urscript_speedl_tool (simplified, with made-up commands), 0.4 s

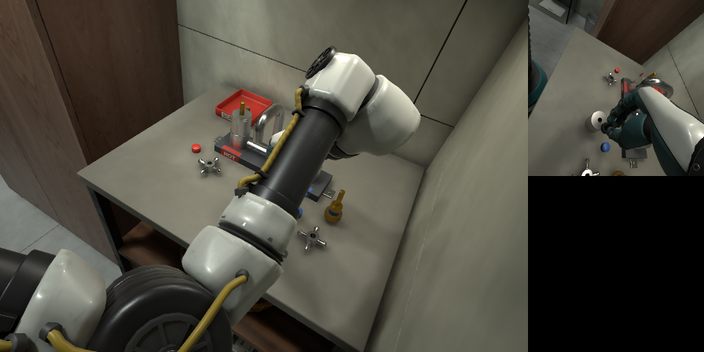R 79 394 385, 0 100 0, -64 0 77, 4, tips 15 36 124, 23 55 125, 6 55 125, -10 41 58, -21 40 52. Base. Camera 500, 8 70 71, 99 -11 0

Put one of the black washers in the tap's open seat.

speedl(in_tool([-0.207, 0.068, -0.009, 0.01, 0.01, 0.58]), a=5)
rq_move(255)
set_thumb([0.000, 0.005, -0.001])
set_index([-0.001, -0.002, 0.000])
set_middle([0.000, -0.003, -0.002])
set_ring([-0.002, 0.005, -0.006])
set_little([-0.001, 0.003, -0.002])
set_base([0.000, 0.000, 0.000])
